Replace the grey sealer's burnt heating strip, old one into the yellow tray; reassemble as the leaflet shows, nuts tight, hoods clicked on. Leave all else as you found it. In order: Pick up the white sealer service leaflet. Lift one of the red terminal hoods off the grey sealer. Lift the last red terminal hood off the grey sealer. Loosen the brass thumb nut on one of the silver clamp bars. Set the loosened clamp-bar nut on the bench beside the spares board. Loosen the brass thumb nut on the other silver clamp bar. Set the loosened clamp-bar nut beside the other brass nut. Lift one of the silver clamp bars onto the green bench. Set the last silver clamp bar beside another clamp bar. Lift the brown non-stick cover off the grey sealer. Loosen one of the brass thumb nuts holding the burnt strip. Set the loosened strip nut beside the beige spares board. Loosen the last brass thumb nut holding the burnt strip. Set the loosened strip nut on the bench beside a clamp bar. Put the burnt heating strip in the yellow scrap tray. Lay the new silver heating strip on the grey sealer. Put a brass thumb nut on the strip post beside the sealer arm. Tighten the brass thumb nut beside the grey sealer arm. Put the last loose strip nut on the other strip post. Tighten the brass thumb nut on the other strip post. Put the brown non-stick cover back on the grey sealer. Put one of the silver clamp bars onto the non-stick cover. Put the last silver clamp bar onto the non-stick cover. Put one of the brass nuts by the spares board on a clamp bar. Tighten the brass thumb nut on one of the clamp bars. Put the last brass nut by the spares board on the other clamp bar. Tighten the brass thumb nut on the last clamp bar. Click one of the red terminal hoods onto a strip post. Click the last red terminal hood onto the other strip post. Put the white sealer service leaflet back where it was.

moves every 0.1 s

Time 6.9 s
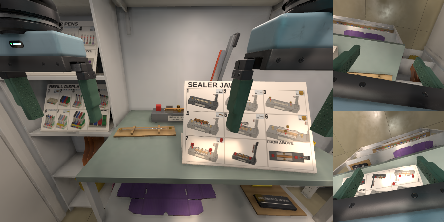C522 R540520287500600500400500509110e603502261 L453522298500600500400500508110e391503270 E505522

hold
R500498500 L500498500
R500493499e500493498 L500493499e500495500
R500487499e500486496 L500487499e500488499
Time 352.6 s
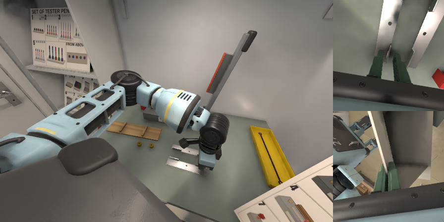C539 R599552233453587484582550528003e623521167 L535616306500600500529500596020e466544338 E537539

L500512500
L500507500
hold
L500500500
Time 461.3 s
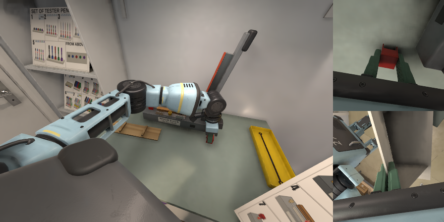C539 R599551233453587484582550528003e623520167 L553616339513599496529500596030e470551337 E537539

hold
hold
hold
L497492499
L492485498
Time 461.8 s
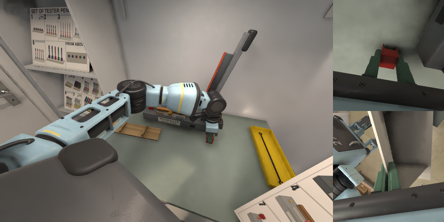C539 R599551233453587484582550528003e622520167 L553615339513599496529500596030e469550337 E537539

L480479496
L468477494e467484509
L460473499e459482509
L458470507e459484507
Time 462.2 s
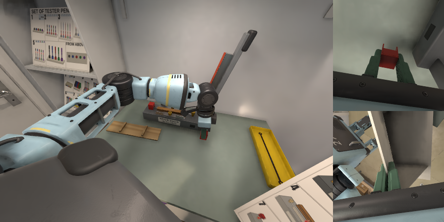C539 R599551233453587484582550528003e623521167 L541605338514599496529500596030e457544341 E537539

L463468519e464485504
L472467531
L486469540
L497474546
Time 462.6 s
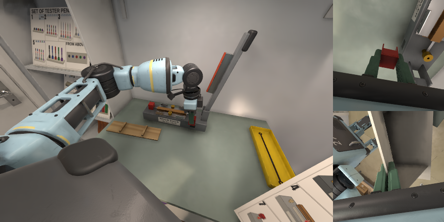C539 R599551233453587484582550528003e623521167 L529591350513599495529501596030e446539342 E537539

L508480546
L514486543501500500500
L515493532
L513496523e521495495
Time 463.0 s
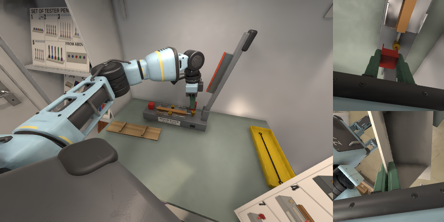C539 R599551233453587484582550528003e622520167 L533584368513599495529501596030e456537340 E537539

L507499512
hold
hold
L500500500
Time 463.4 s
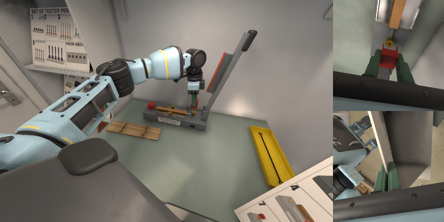C539 R599551233453587484582550528003e623521167 L535584371513599496529500596030e459536340 E537539

L500502500
L501510500
L500519501
L500522501
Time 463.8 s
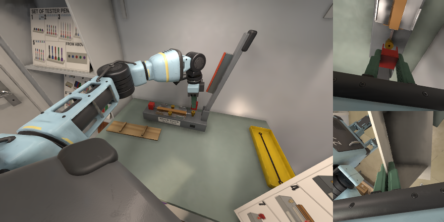C539 R599551233453587484582550528003e623521167 L535588371513599496529500596030e459538340 E537539

L500519501
L500516500
L500514500
L500514500
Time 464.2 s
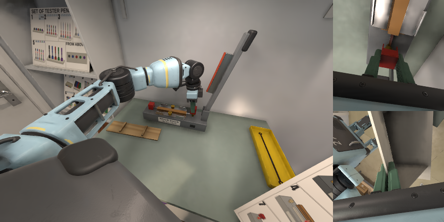C539 R599551233453587484582550528003e623520167 L536596371513599496529500596030e459542340 E537539

L500512500
L500507500
hold
hold
